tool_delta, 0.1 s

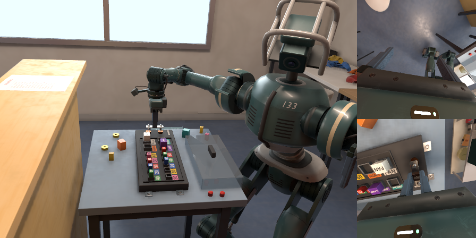R -64 548 1156, 0 100 0, -16 0 99, 17. L 411 358 483, 0 100 0, -66 0 75, 110. Base. Camera 620, 3 41 91, 100 -6 0

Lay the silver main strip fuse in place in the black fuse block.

R500500506500500500483 B500500500
